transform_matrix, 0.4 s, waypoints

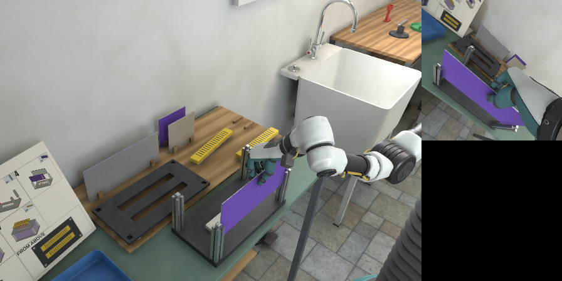R 649 -314 1067, 5 -3 -100, 47 -88 5, 0, tips 15 39 124, 21 54 126, 4 52 124, -13 49 122, -28 50 110. Base. Camera 1134 260 1742, -40 -69 -60, -88 48 4
matrix: 0.880 0.473 0.049 0.649 0.474 -0.880 -0.030 -0.314 0.029 0.050 -0.998 1.067; gripper: 0.000; thumb: 0.015 0.039 0.124; index: 0.021 0.054 0.126; middle: 0.004 0.052 0.124; ring: -0.013 0.049 0.122; little: -0.028 0.050 0.110
base: 0.000 0.000 0.000

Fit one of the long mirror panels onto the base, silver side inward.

matrix: 0.880 0.472 0.050 0.649 0.474 -0.880 -0.030 -0.315 0.030 0.050 -0.998 1.008; thumb: 0.015 0.052 0.119; index: 0.020 0.044 0.122; middle: 0.005 0.050 0.122; ring: -0.012 0.047 0.121
